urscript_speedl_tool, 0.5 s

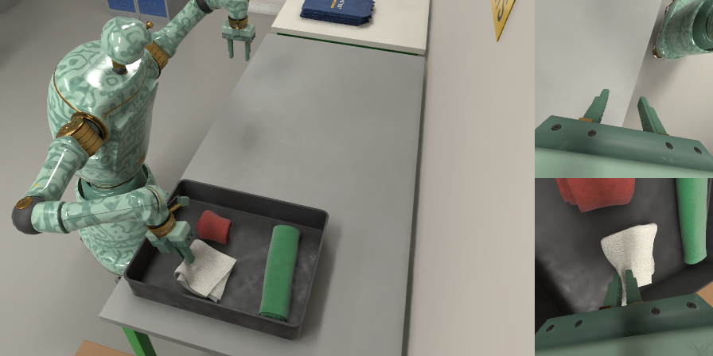R -203 988 650, 37 92 -14, 87 -40 -28, 8. L -96 860 1453, -1 100 0, -96 -1 27, 51. Base. Camera 1063, 1 72 69, 100 -1 0

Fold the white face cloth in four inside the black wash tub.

speedl(in_tool([0.000, -0.070, 0.054, 0.32, 0.00, 0.00]), a=5) # right
rq_move(242) # right
speedl(in_tool([0.000, 0.000, 0.000, 0.00, 0.00, 0.00]), a=5) # left
rq_move(137) # left
set_base([0.000, 0.000, 0.000])
